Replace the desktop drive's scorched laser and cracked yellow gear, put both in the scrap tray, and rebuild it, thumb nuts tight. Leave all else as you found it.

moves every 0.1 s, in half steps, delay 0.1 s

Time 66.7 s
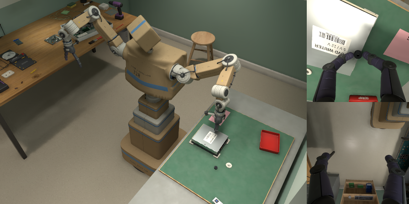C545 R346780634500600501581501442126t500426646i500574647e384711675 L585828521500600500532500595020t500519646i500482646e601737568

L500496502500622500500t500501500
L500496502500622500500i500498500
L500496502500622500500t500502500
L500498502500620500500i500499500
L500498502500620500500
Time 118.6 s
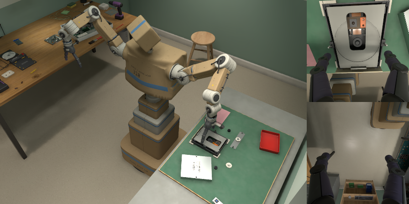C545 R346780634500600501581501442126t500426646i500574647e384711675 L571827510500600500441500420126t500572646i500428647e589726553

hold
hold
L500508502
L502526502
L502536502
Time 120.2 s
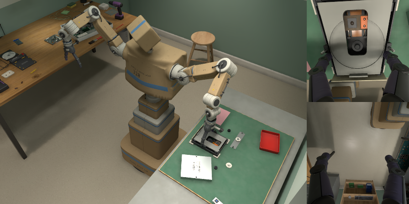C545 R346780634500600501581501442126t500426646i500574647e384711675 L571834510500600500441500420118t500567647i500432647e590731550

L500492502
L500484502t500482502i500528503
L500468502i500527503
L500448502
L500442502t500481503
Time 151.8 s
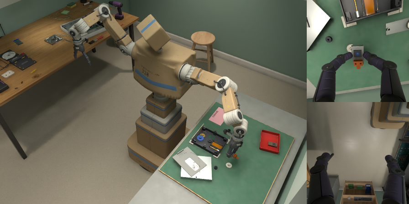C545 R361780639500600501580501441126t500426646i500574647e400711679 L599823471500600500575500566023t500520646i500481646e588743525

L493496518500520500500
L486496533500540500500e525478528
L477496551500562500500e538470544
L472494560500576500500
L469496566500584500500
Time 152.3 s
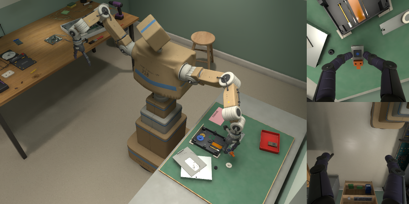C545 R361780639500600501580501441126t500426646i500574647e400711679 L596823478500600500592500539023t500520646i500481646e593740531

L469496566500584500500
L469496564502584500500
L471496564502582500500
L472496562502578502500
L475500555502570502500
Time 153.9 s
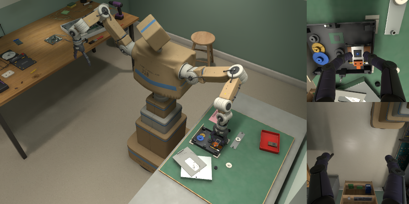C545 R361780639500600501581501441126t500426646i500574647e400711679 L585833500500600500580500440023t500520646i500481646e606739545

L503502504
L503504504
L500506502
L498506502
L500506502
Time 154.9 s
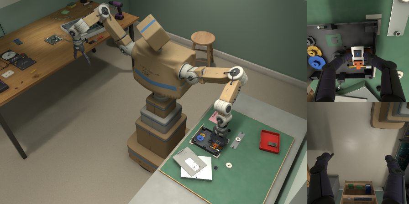C545 R361780639500600501580501441126t500426646i500574647e400711679 L585838500500600500580500440023t500520646i500481646e606741544

hold
Lt500492498i500512496
Lt500497499i500504499
Lt500501500i500499500
Lt500503500i500497500
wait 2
L500494502
L500482502i500498500
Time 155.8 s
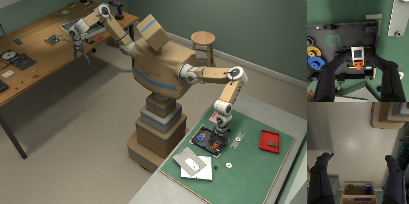C545 R361780639500600501581501441126t500426646i500574647e400711679 L585838500500600500580500440028t500523646i500478646e606741544

L500466502
L500448502t500501500
L500438502
L498446502
L500460502
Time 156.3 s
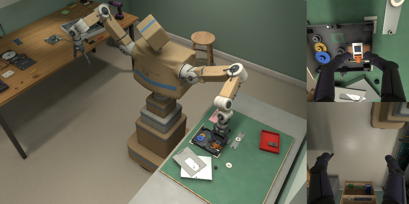C545 R361780639500600501580501441126t500426646i500574647e400711679 L585829500500600500580500440031t500524646i500476646e605736546

L500476502
hold
hold
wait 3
L502498502
hold
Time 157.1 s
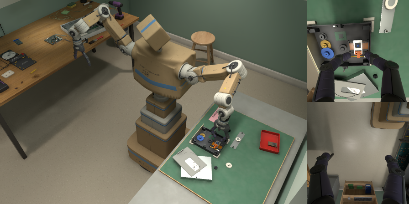C545 R361780639500600501580501441126t500426646i500574647e400711679 L585824500500600500580500440031t500524646i500476646e604733548

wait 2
Lt500503501i500497501
Lt500515504i500485504
Lt500530504i500468504
Lt500542500i500457500
Lt500533497i500464496
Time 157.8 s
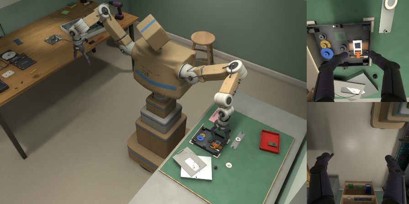C545 R361780639500600501580501441126t500426646i500574647e400711679 L586824500500600500580500440060t500539650i500462650e604733548

Lt500519496
Lt500509497
hold
hold
Li500499500
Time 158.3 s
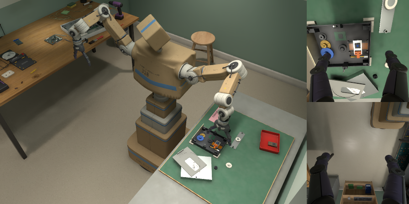C545 R361780639500600501580501441126t500426646i500574647e400711679 L586824500500600500580500440126t500574646i500427647e604733548

Lt500498500i500503500
L495498505500508500500t500487500i500512500
L488498510500520500500t500487500i500512500
L478496514498532500500t500489500i500511500e490488502
L472496515498542500500t500493500i500511500
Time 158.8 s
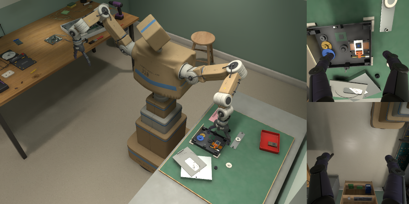C545 R361780639500600501580501441126t500426646i500574647e400711679 L584824501500600500576500435111t500564646i500437647e604733548

L467496518500548500500t500495500i500512500
L467496518500550500500t500495500i500511500
L467498518500550500500t500494500i500511498
L467498518500550500500t500493500i500512493
L465498518500550502500t500492500i500512489
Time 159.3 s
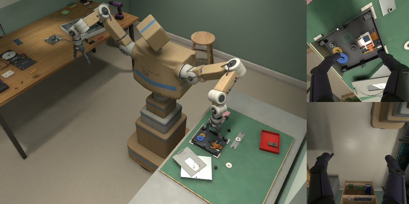C545 R361780639500600501580501441126t500426646i500574647e400711679 L576824505500600500543500410086t500555646i500452646e602730548

L465496518500552502500t500492499i500513486
L467496518500552500500t500492496i500511490
L467498518500552500500t500492492i500510494
L467508518500550500500t500491490i500509498
L469522518500548502500t500488488i500506500
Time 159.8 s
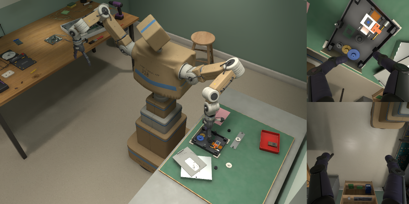C545 R361780639500600501580501441126t500426646i500574647e400711679 L567824509500600500499500400053t500541642i500472631e599728547

L473540517500542502500t500490491i500505500
L478556512500534500500t500492495i500505500
L485546509500522500500t500495499
L493524505t500495500i500503500
Lt500493500
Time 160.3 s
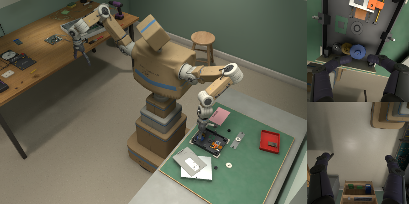C545 R361780639500600501580501441126t500426646i500574647e400711679 L561834512500600501466501406030t500527630i500480631e597733539

Lt500496499i500502499
Lt500499500i500501500
Lt500501500i500502500
Lt500499500i500500501
L503508504i500502499
L503522504t500496500i500499500
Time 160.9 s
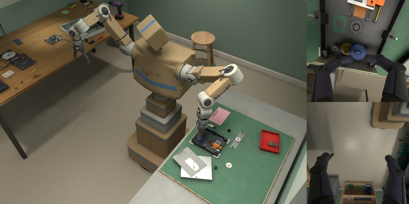C545 R361780639500600501580501441126t500426646i500574647e400711679 L561835512500600500465500406023t500522630i500483631e597734539

L503526504
L502518502
L500506502
L500500502
hold
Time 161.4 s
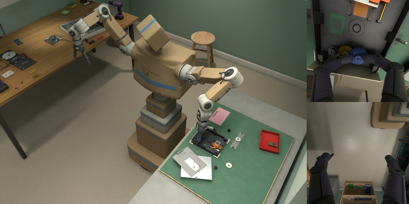C545 R361780639500600501580501441126t500426646i500574647e400711679 L561840512500600500465500406019t500518630i500482630e597737537

hold
hold
Lt500496500i500505500
hold
Lt500496500
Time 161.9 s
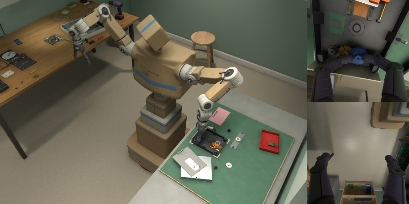C545 R361780639500600501580501441126t500426646i500574647e400711679 L561840512500600500465500406016t500516630i500484630e597737537

Lt500499500i500505500
Lt500500499i500502499
Lt500499498i500503498
hold
Lt500497499i500504498
hold
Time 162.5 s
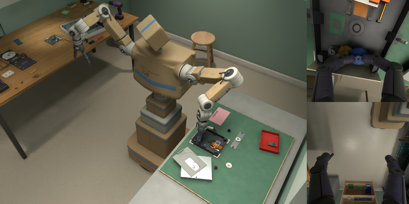C545 R361780639500600501580501441126t500426646i500574647e400711679 L561840512500600500465500406011t500515629i500487630e597737537

hold
L500488502
L500476502
L500456502
L502440502500502500500
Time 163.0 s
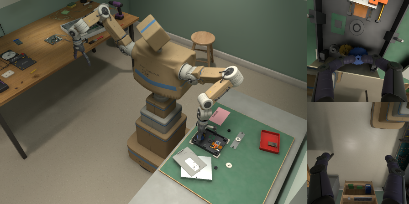C545 R361780639500600501580501441126t500426646i500574647e400711679 L561837512500600500465500406011t500515630i500488630e597736538

L510442498
L521456490500504500500
L546476476500508500500
L572490459500514500500e511496514
L593498449500518500500e508500509
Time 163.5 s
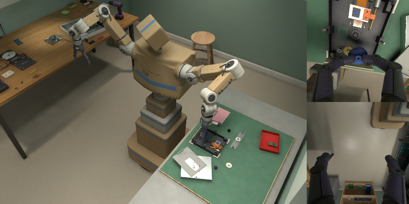C545 R361780639500600501581501441126t500426646i500574647e400711679 L567827509500600500461500408011t500515630i500488630e599730545

L600498446500520500500
L602498445500520498500
L602498443500520498500
L604498443498520498500
L602498445498518498500
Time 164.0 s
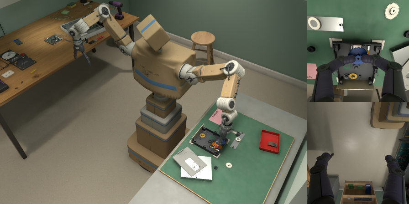C545 R361780639500600501580501441126t500426646i500574647e400711679 L592827494499600501446500416011t500515630i500488630e600731544

L596498448498518498500
L583502455500516498500
L554524470500510498500
L528548485498506498500
L511564496
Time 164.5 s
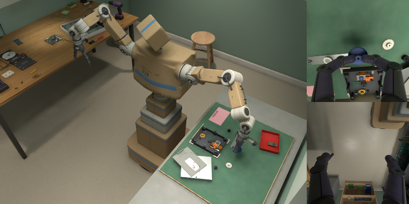C545 R361780638500600501581501441126t500426646i500574647e400711679 L612830483499600501435500424011t500515630i500488630e596737535

L504564501
L498548502
L498526502
L498508502
hold
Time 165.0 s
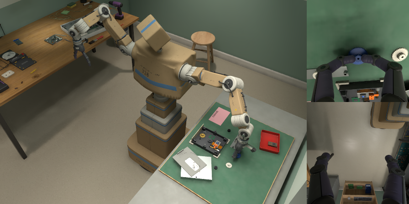C545 R361780639500600501581501441126t500426646i500574647e400711679 L613843482500600500435500424011t500515630i500488630e598746532

hold
hold
Lt500499499i500502499
Lt500501500i500501500
Lt500502500i500498500
Lt500504500i500496500
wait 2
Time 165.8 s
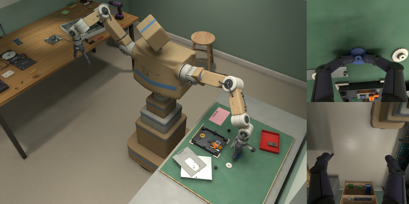C545 R361780639500600501580501441126t500426646i500574647e400711679 L612843482500600500435500424016t500518630i500485630e598746532

L501496504
hold
L501482504
L500458502i500499500
L498436502i500498500
L497426505
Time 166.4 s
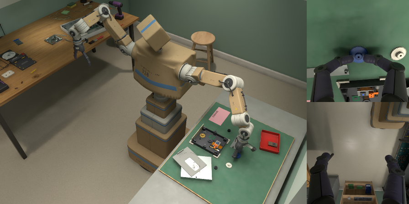C545 R361780639500600501581501441126t500426646i500574647e400711679 L613840482500600500435500424020t500519630i500483630e598744533

L484440515500502500500
L465466531500506500500
L439488547500512500500
L421496561502514500500
L409496569502516500500
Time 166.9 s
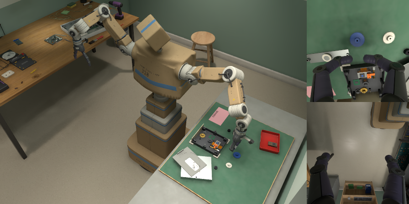C545 R361780639500600501580501441126t500426646i500574647e400711679 L606829487500600499432500427021t500519630i500482630e598734540

L405496572500516500500
L405496574500518502500
L405496574502518502500
L409496571502516502500
L409498569502516502500
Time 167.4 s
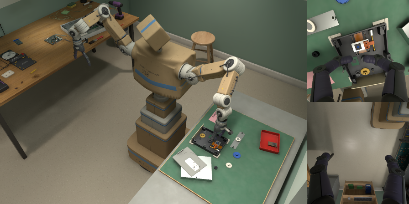C545 R361780639500600501580501441126t500426646i500574647e400711679 L583828505501600499422500438021t500519630i500481630e600727549

L423510558500514502500
L443530545500510502500
L464538527
L484526513502502502500
L497510505
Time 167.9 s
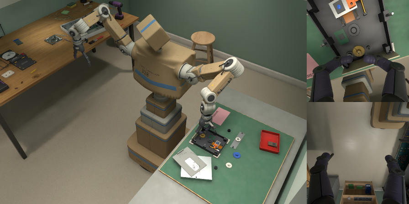C545 R361780639500600501581501441126t500426646i500574647e400711679 L565833518501600500416500446021t500519630i500481630e598728545

hold
hold
hold
hold
L502514502t500498500i500502500
L502528502t500497499i500504499
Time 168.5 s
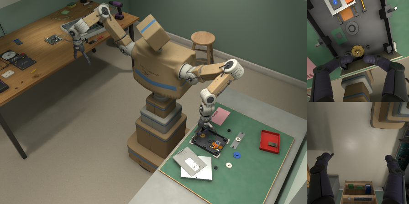C545 R361780639500600501580501441126t500426646i500574647e400711679 L565835518500600500416500446021t500519630i500481630e598729544

L502526502t500499500i500501500
L502514502t500498500i500503499
L502506502t500500501i500499501
hold
hold
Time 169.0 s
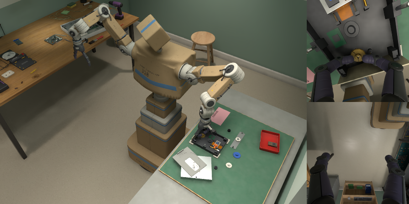C545 R361780639500600501581501441126t500426646i500574647e400711679 L565840518500600500416500446016t500517630i500484630e599733541

hold
Lt500495500i500504501
hold
Li500505500
Lt500501500i500505500
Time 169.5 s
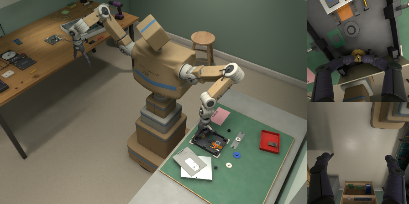C545 R361780639500600501580501441126t500426646i500574647e400711679 L565840518500600500416500446011t500514630i500486631e599733541

Li500505500
Lt500499499i500502499
hold
hold
L500498502t500497499i500502499
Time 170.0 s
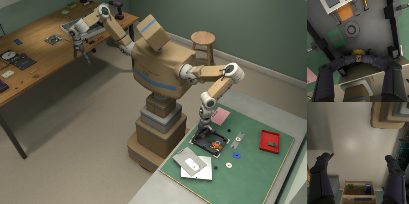C545 R361780639500600501581501441126t500426646i500574647e400711679 L565840518500600500416500446008t500514630i500489631e599733541

hold
hold
L500488502
L500476502
L500456502
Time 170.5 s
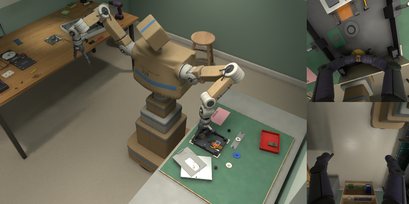C545 R361780639500600501581501441126t500426646i500574647e400711679 L565840518500600500416500446007t500513630i500489631e599732541

L502440502
L510438500500498500500
L524450500500496502500
L554470494500490500500
L583488489500484500500
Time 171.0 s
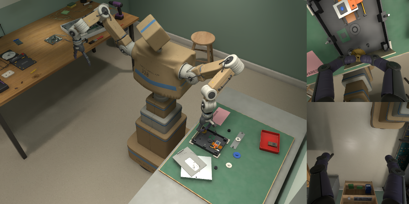C545 R361780639500600501580501441126t500426646i500574647e400711679 L567827518500600500416500445007t500513630i500489631e599725551

L605498487500478500500
L615498486500476500500
L619498485500476498500
L615498486500476498500
L615498486500476498500
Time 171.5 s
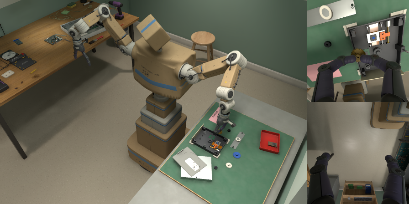C545 R361780639500600501580501441126t500426646i500574647e400711679 L593826514499600500428499431007t500513630i500489631e605726560

L615498486500476498500
L615498486500478498500
L617498485500478498500
L619498485500476498500
L615498486499476496500
